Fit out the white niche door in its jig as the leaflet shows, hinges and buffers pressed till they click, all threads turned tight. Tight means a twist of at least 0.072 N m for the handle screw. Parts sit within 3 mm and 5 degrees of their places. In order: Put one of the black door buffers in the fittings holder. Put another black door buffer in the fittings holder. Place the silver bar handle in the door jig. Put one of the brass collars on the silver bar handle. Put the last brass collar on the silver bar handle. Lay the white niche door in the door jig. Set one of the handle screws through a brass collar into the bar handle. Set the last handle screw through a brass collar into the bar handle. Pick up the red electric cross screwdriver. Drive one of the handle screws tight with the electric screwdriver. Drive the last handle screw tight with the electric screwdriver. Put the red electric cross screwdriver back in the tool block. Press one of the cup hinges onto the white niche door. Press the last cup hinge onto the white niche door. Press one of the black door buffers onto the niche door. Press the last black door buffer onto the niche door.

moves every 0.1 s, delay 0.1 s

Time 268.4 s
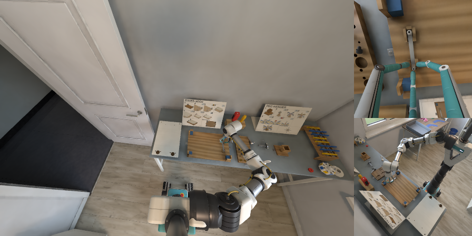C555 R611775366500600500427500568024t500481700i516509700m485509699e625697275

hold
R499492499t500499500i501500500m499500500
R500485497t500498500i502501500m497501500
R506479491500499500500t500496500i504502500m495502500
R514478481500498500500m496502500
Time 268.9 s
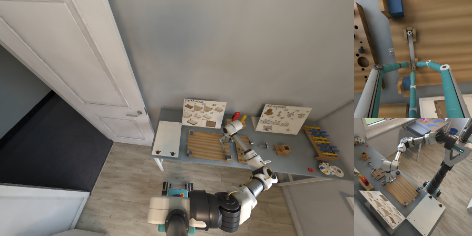C555 R612771365500600500427500568029t500479700i518510700m482510700e626695274

R526483468500496500500e522475469
R536488457500495500500i501501500
R543492450500494500500
R545494446500494500500
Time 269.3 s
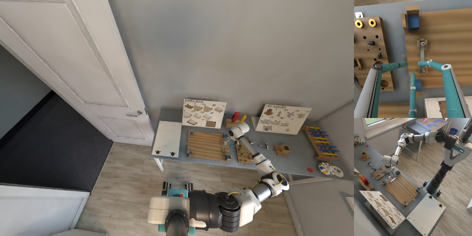C555 R623767353500600500423500564034t500477700i520512700m480512700e634686262

R546494445500494500500
R546494445500494500500
R546493446500494500500
R545494447500494500500
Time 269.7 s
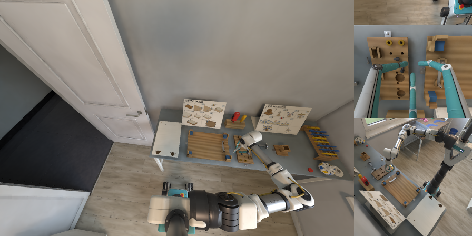C555 R638766335500600501419500559034t500477700i520512700m480512700e640670245

R540495452499494500500
R533498460499495500500
R522502473
R512507485500498500500
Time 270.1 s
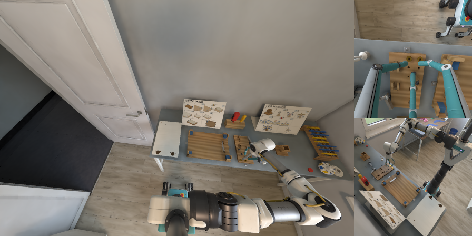C555 R650766322500600500416500554034t500477700i520512700m480512700e641655237

R504506493
hold
hold
hold
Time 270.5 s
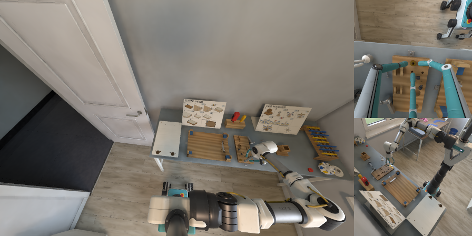C555 R651768320500600500415500553034t500477700i520512700m480512700e641655237

R498505499
R498512499500501500500
R498518499
R499520499
R499517499
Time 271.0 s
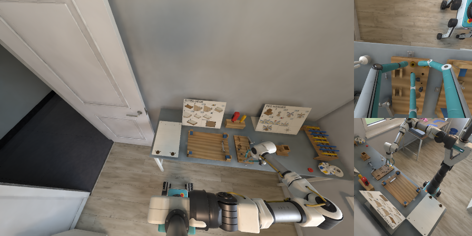C555 R651772320500600500416500554034t500477700i520512700m480512700e641658238

R499512499
hold
R499501499
hold
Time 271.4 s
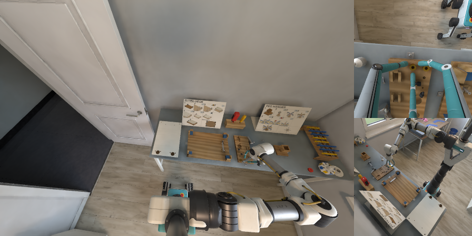C555 R651776320500600500416500554034t500477700i520512700m480512700e641660239

Rt500504500i497498500m503499500
Rt500509500i493496500m508496500
Rt500512500i489494500m511494500
Rt500504499i496497499m504497499
Rt500507497i491495496m509495496
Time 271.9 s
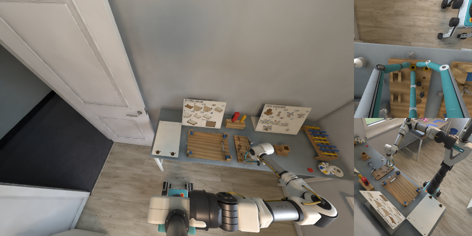C555 R651776320500600500416500554017t500486700i513508700m487508700e641660239

Rt500509496i490494495m510494495
Ri491495497m509495497
Rt500508498m508494497
Ri492494497
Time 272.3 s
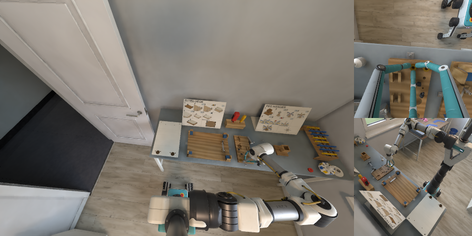C555 R651776320500600500416500554015t500487699i512508699m488508699e641660239

hold
hold
R498491499
R497484501
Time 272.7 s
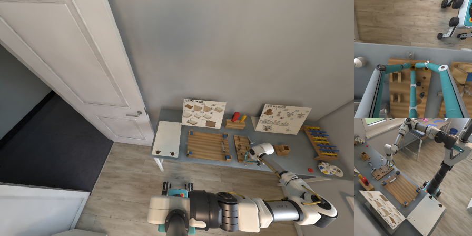C555 R651776320500600500416500554015t500487699i512507699m488507699e641659239

R491476508
R482474517
R471478531
R462485542499500500500
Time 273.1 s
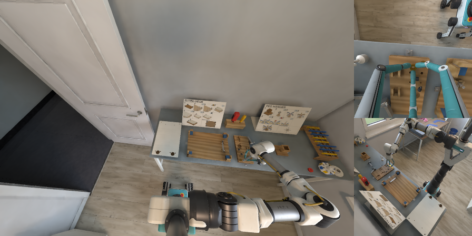C555 R648769324500600500416500554015t500487699i512507699m488507699e641660240

R455490549
R452492552
R451492552
R451492552e481544548
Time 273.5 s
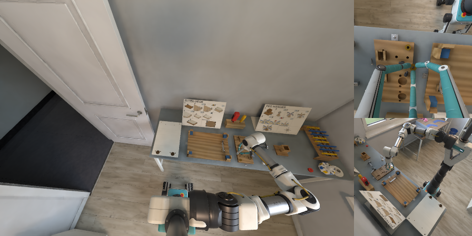C555 R634766340500600499416500554015t500487699i512507699m488507699e638678252

R451492552e478537551
R453492551
R457493546
R464495538
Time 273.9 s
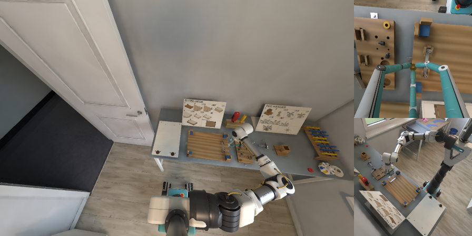C555 R618764357500600499416500554015t500487699i512507699m488507699e630689268

R475500525501500499500
R486505514
R494505505
hold
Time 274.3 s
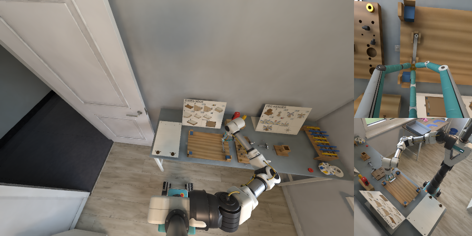C555 R611764365500600499416501554015t500487699i512507699m488507699e627693275

R499500499
hold
hold
hold
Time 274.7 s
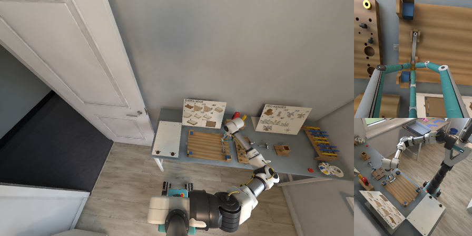C555 R611765366501600500416501554015t500487699i512507699m488507699e626693275

R499505499
R499511500500500501500
R499515499
R499513499
R499510499
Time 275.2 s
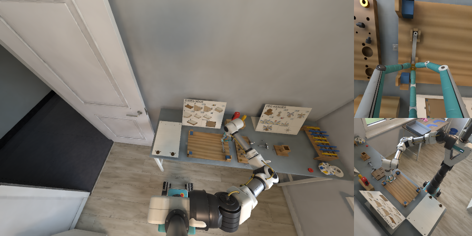C555 R611769366500600500416500554015t500487699i512507699m488507699e625695275

R499507499
R499506499
R499505499t500506498i494495498m506495498
Rt500502499i498498499m502498499
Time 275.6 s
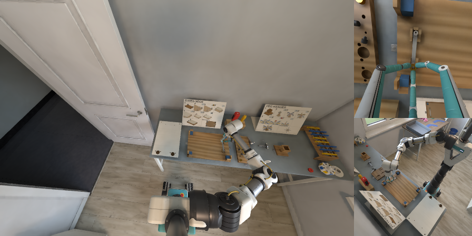C555 R611772366500600500416500554015t500487699i512507699m488507699e625696275

Rt500499500i501500500m499500500
Rt500499500i501501500m499501500
Rt500498500i501501500m499501500
Rt500498500i502501500m498501500
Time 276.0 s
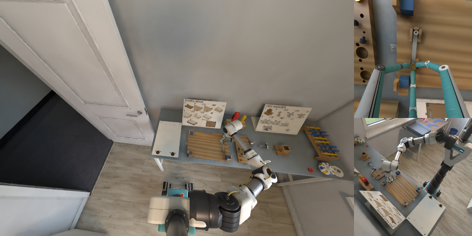C555 R611773366500600500416500554019t500485699i514508699m486508699e625696275

Rt500495500i504502500m496502500
Rt500495500
Rm497501500
hold
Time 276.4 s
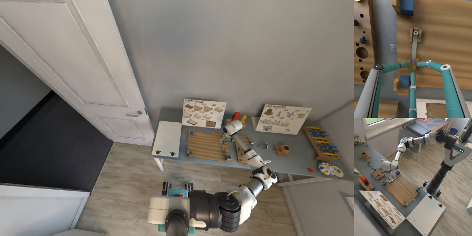C555 R611773366500600500416500554029t500479699i518510699m482510699e625696275

Ri501500500
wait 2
R499491498
R501484495t500497500i502501500m498501500
R509480484
R518481471
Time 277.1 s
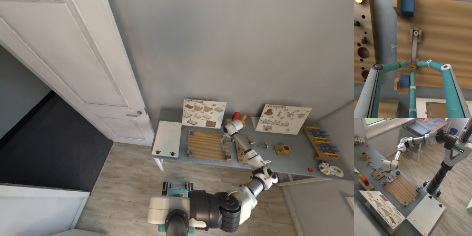C555 R612770365500600500416500554032t500477699i519511699m481511699e627694273

R529486456
R536490446
R539493440
R540494438
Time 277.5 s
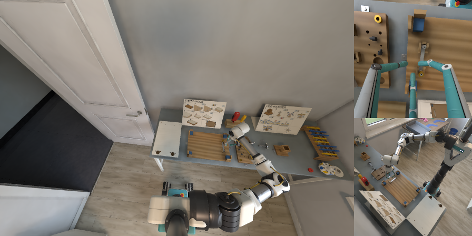C555 R621766351500600500416500554034t500476699i520512699m480511699e636684258

R540495438
R539495440
R535496445
R529498453
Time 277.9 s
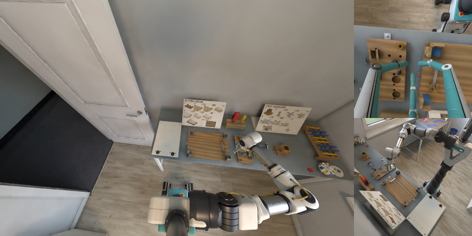C555 R635765332500600500416500554034t500476699i520511699m480511699e641664241

R519503468
R510507482
R504507492
R501504497
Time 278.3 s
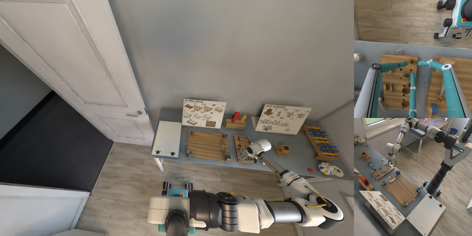C555 R641767322500600500416500554034t500476699i520511699m480511699e641655237

hold
hold
hold
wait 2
R498504500
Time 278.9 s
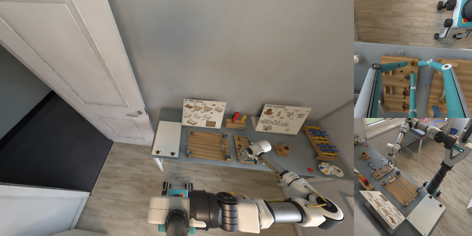C555 R641768321500600500416500554034t500476699i520511699m480511699e641655237

R498511500
R498517500500499499500
R499519499
R499517499
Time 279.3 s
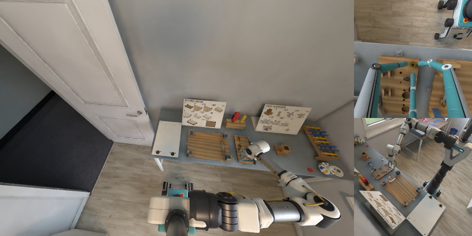C555 R641772322500600500415500553034t500476699i520511699m480511699e641659238

R499512499
R499506499
hold
hold
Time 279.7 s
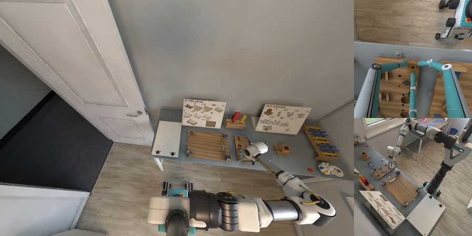C555 R641776321500600500415500553034t500476699i520511699m480511699e641661239

hold
Rt500505500i496498500m504498500
Rt500510500i491495500m509495500
Rt500511500i490495500m510495500
Rt500502499i497499499m503499499
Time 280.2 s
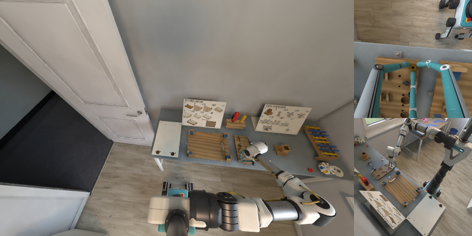C555 R641776321500600500415500553017t500485699i513508699m487507699e641661239

Rt500505498i493496497m507496497
Rt500507497i490494496m510494496
Rm509495497
Ri492495497
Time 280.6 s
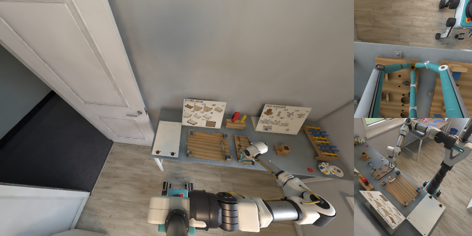C555 R641776321500600500415500553015t500486698i512507698m489507698e641661239

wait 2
R498491500
R496483501
R487475506
R476472513
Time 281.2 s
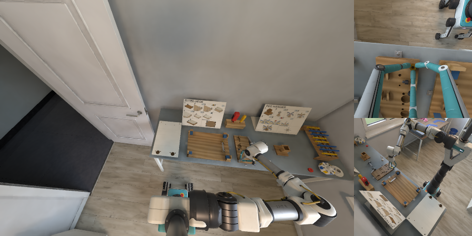C555 R641773322500600500415500553015t500486698i512507698m489507698e641659239

R462476522
R450482531
R441487535
R439488537e491546533
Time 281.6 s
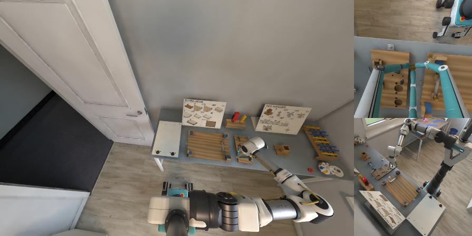C555 R628766330500600500415500553015t500486698i512507698m489507698e640668244

R444490534e489542534
R452492529
R467499519
R480504510m507494497
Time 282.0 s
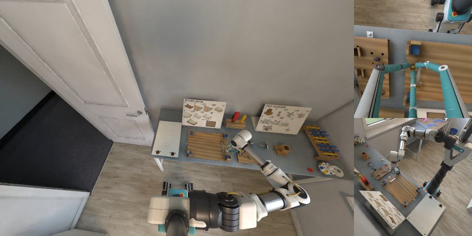C555 R611763341500600500415501553015t500486698i512507698m489507698e637681254

R491505503
hold
hold
hold
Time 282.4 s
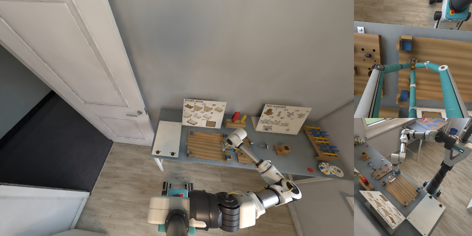C555 R608765343500600500415501553015t500486698i512507698m488506698e636683256

hold
R499504499
R499509499501500501500
R499513499i493494497m508496497
R499513499
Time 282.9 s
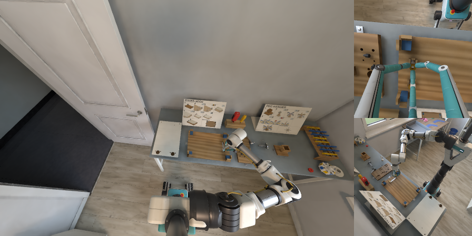C555 R608767343500600500415500553015t500486698i512507698m488506698e636684255

R498511499
R498508500
R499506499
R499505499
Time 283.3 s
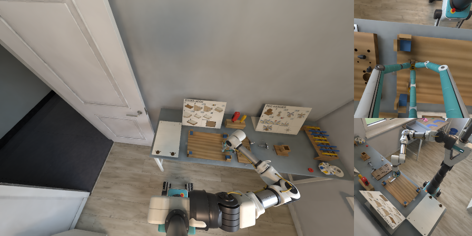C555 R608770343499600501415499553015t500486698i512507698m489507698e636685255

R499504499
R499504499t500505499i494496498m505496498
Rt500502500i498499500m502499500
Rt500499500i501500500m499500500
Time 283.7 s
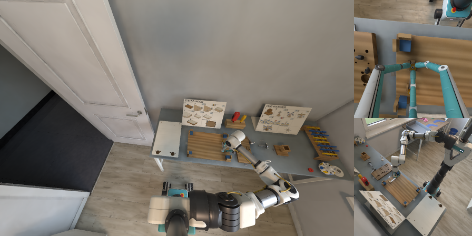C555 R608773343499600501415499553015t500485699i512507699m488507698e635686256

Rt500499500i501501500m499501500
Rt500498500i502501500m499501500
Rt500498500i502501500m498501500
Rt500497500i502501500m498501500
Rt500497500i503502500m496502500
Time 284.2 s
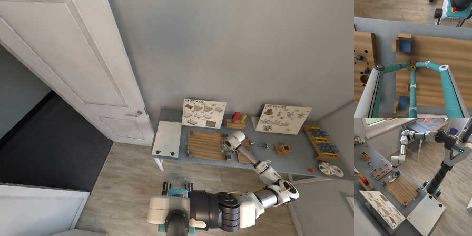C555 R608773343499600501415499553021t500483699i515508699m486508699e635686256

Ri503502500
Rt500498501m497501501
hold
hold
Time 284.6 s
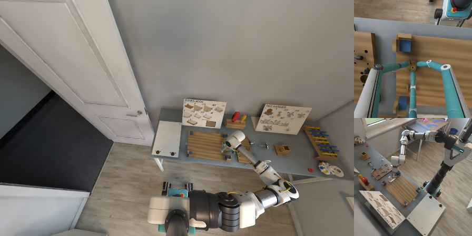C555 R608773343499600501415499553029t500479700i518510699m482510700e635686256

R499490499
R498482500500501501500t500497500i503501501m498502500
R494475501499505502500t500492500i507504501m493504500
R488474503499510504500
R481479505498517507500
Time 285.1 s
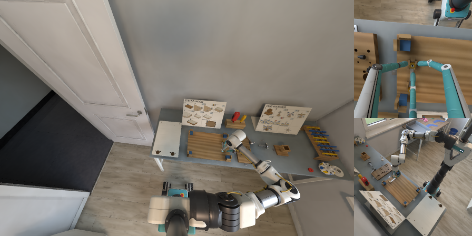C555 R607768343498600500417498556040t500473700i522513700m477513700e636684256

R475487508498523510500
R468493509497530513500
R463496511497535515500
R459497512495539516500
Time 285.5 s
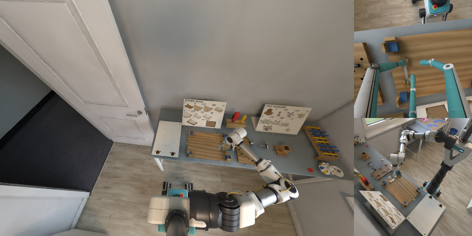C555 R598763346486599500436491576045t500471700i525514700m475514700e634686258

R457497513494541517500
R456497513491541518500
R456497513489540519500
R456497513487539519500
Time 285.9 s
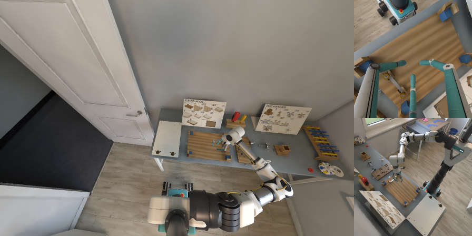C555 R583763351468595503479490597045t500471700i525514700m475514700e632691261

R456497513485539520500
R455497513483538520500
R455497513481537520500
R455498513479535520500
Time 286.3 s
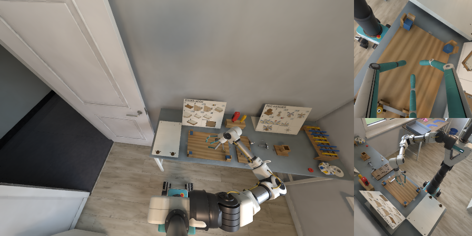C555 R567762356449586506524508597045t500471700i525514700m475514700e629697263

R455498513477534520500
R456498513476533520500
R455498513475532521500
R455499513473530521500
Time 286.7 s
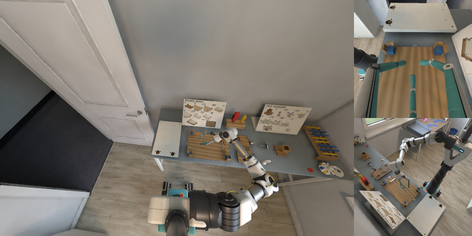C555 R551760360433574508553540575045t500471700i525514700m475514700e624704266

R454499513471528521500
R455499513470526521500
R456499513470524521500
R461499511472520519500
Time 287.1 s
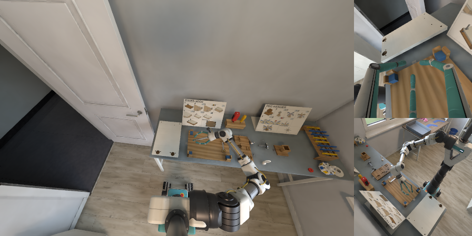C555 R536759365419558510557573537045t500471700i525514700m475514700e618712270

R465499510475518517500
R470502508480514514500
R473506506484511511500
R477513504489508507500
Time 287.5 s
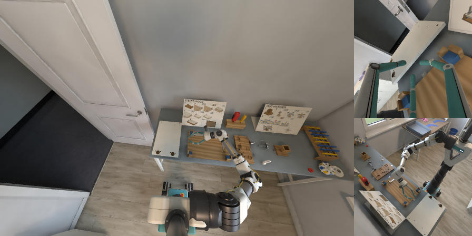C555 R524759369411545512545589503045t500471700i525514700m475514700e612717272

R479517503494505504500
R483519501497503502500
R487516501
R492510500
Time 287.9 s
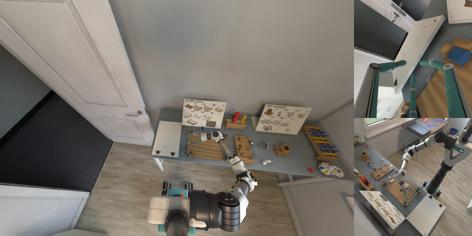C555 R518764370410541514540591494045t500471700i525514700m475514700e608721273

hold
hold
hold
hold
Re506491504
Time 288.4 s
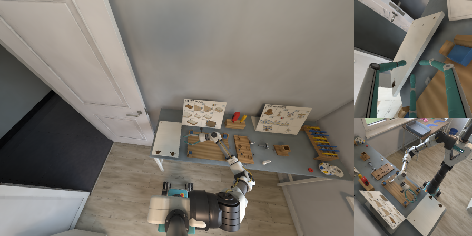C555 R516767371410541514540591493045t500471700i525514700m475514700e607722273

Re512482509
Re517474513
Re518471514
Re516470515
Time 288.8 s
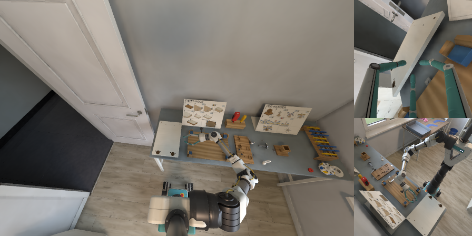C555 R516767371410541514540591494045t500471700i525514700m475514700e612715276

Re514471515
Re512471516
Re510474514
R500499499
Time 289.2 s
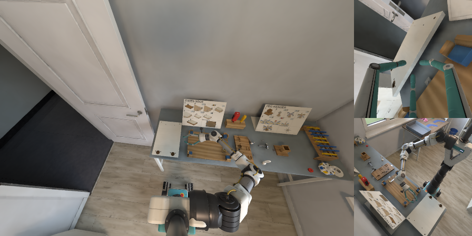C555 R516767371410541514540591494045t500471700i525514700m475514700e616705281

hold
hold
hold
R494504500
R489510501
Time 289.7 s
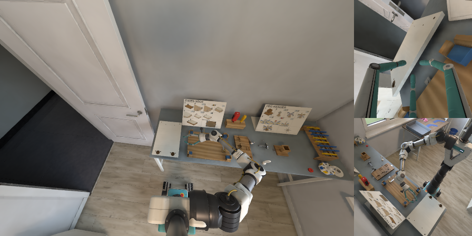C555 R517767371410541514540591493045t500471700i525514700m475514700e617703283

R483515502
R480517503501500501500
R477516503501500503500
R475514503501500505500
